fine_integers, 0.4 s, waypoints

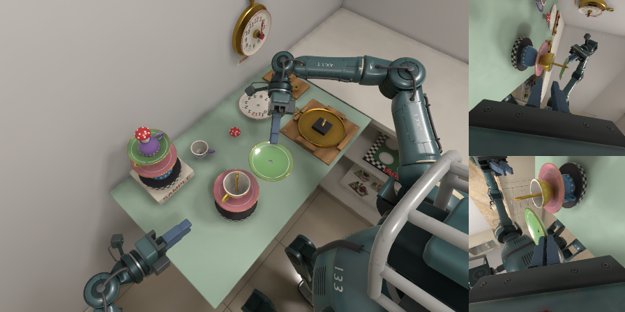R 426 -152 997, -49 69 -53, 32 -43 -85, 4. L 433 178 962, -4 -97 -26, -1 -26 97, 18. Base. Camera 229 232 1608, 34 -38 -86, -73 -68 1
42605,-15229,99707,-20471,-6611,3513,366,43300,17783,96199,18294,-388,-253,1836,0,0,0

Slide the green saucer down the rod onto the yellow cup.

44571,-7966,103428,-20620,-4449,2449,0,43280,17775,96202,18294,-392,-246,1836,12,-14,2
